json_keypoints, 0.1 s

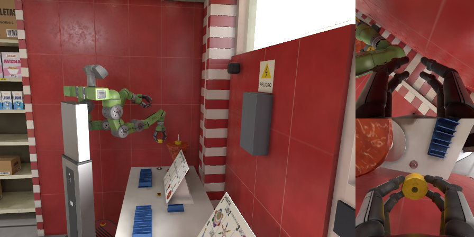R 607 -152 285, -3 2 -100, -88 47 4, 39, tips 19 -27 146, 18 27 146, -18 29 146, -18 -29 146. L 544 -83 638, 89 -30 -35, 45 38 81, 23, tips 19 19 146, 18 -20 147, -18 -20 147, -18 20 147. Base. Camera -834 -1679 864, 73 66 -17, 67 -74 1
{"right": {"points": [610.9, -155.4, 405.0, 633.1, -166.1, 284.0, 581.2, -138.8, 286.3], "thumb": [18.7, -27.3, 146.4], "index": [18.4, 27.5, 146.1], "middle": [-18.4, 29.0, 146.3], "ring": [-18.4, -28.6, 146.3]}, "left": {"points": [437.9, -46.8, 680.4, 554.0, -74.6, 655.5, 534.7, -91.0, 620.9], "thumb": [18.7, 19.4, 146.2], "index": [18.4, -19.6, 146.8], "middle": [-18.4, -19.5, 146.7], "ring": [-18.4, 19.6, 146.5]}, "base": [0.0, 0.0, 0.000]}

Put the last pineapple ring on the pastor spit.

{"right": {"points": [634.3, -176.8, 442.5, 650.2, -184.2, 321.8, 611.3, -163.4, 323.4], "thumb": [18.4, -14.2, 142.7], "index": [18.4, 9.5, 141.1], "middle": [-18.4, 9.1, 140.6], "ring": [-18.4, -9.2, 140.6]}, "left": {"points": [437.8, -46.8, 680.6, 553.8, -74.7, 655.6, 534.4, -91.1, 620.9], "thumb": [18.7, 19.5, 147.1], "index": [18.4, -19.9, 146.4], "middle": [-18.4, -20.3, 146.5]}, "base": [0.0, 0.0, 0.001]}
